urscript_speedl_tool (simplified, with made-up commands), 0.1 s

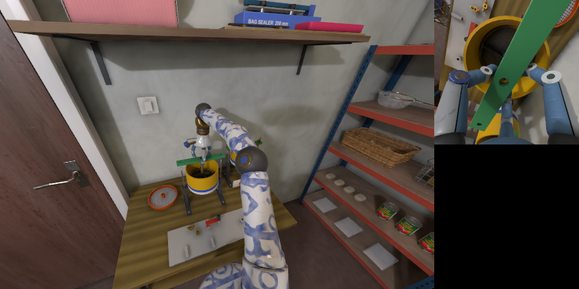R -78 469 589, -8 99 -11, -25 9 96, 33, tips 0 -24 146, 21 13 146, -22 13 146. Base. Camera 1622, 0 53 85, 100 0 0

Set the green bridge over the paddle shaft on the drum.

speedl(in_tool([-0.004, 0.002, 0.046, 0.00, 0.00, 0.00]), a=5)
rq_move(198)
set_thumb([0.000, 0.000, 0.000])
set_index([0.000, 0.000, 0.000])
set_middle([0.000, 0.000, 0.000])
set_base([0.000, 0.000, 0.00])
